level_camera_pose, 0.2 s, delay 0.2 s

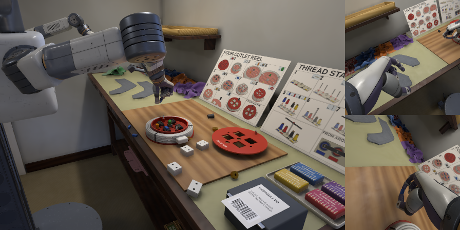R -52 352 967, 1 100 3, 34 -3 94, 7, tips 18 31 106, 18 62 108, 7 45 64, -10 42 58, -22 41 52. L -403 195 1304, 11 93 -36, -95 -2 -32, 27, tips 15 -14 124, 21 -77 125, 6 -34 76, -9 -32 67, -20 -34 61. Base. Camera 1225, 0 39 92, 100 0 0
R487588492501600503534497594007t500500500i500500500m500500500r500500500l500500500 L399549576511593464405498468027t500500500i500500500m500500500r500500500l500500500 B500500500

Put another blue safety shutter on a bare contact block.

R492588479500600504502496600000t500503498i501495498 Lr500500501l501500501
